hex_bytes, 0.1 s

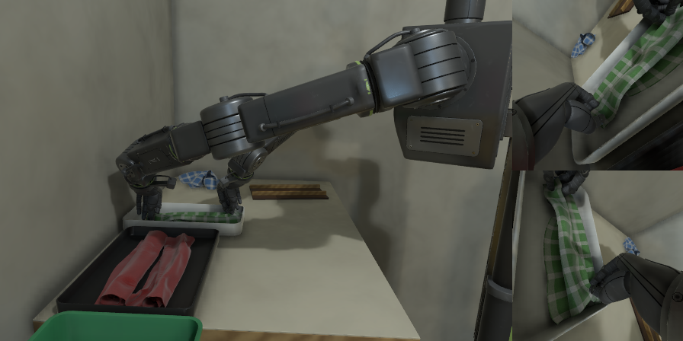R -59 341 945, 16 98 14, -66 1 75, 0, tips 14 37 103, 17 48 106, 3 44 104, -11 41 103, -23 42 92. L -257 349 893, -10 100 2, -2 1 -100, 0, tips 14 -38 102, 18 -49 105, 4 -47 104, -11 -45 102, -23 -47 92. Base. Camera 373, 1 24 97, 100 -2 0

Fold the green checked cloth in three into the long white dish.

800800800800800800FFF800800800800800800800800800800800800800800800800800800800800800FFF800800800800800800800800800800800800800800800800800800
